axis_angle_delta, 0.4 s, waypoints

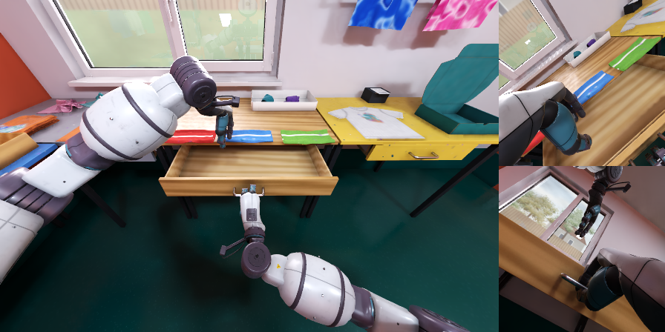R 691 4 678, 85 0 -52, 52 0 85, 0, tips 22 52 151, 30 65 153, 6 63 152. L 793 91 882, -1 1 -100, -99 17 1, 40, tips 22 -28 153, 30 -88 155, 6 -88 154. Base. Head 0 42. Camera 267 0 1220, 74 0 -67, 0 -100 0

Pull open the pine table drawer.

right position: -1.4 0.2 0.6; rotation: 0.11 0.99 -0.07 0.5; thumb: 0.4 2.8 -1.3; index: -0.1 -2.1 -1.0; middle: 0.1 -0.5 -0.3
left position: -0.2 -0.1 0.1; rotation: 1.00 -0.04 -0.02 0.1; gripper: 4.1; thumb: 0.0 0.0 0.0; index: 0.0 0.0 0.0; middle: 0.0 0.0 0.0
base: 0.0 0.0 0.0
head: -0.3 0.2
